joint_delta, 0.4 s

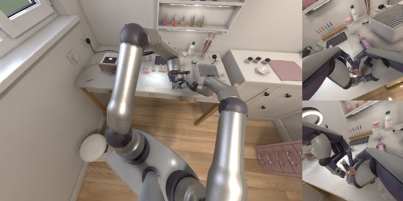R joints -19 79 50 61 45 -40, 563 215 32, -48 69 -54, 82 57 0, 27, tips 16 31 137, 25 77 138, 5 73 138, -11 28 71. L joints 1 38 98 114 -29 -93, 558 223 64, -3 -21 -98, -82 -55 14, 13, tips 17 -26 137, 25 -74 138, 5 -36 98, -11 -31 88. Camera 24 41 678, 41 31 -86, 61 -79 0

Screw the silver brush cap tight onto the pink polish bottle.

R501498505505499493485t500505499i499493499m500496499r500500499 L465522476485374725506t499500500i501487502m500500500r500500500
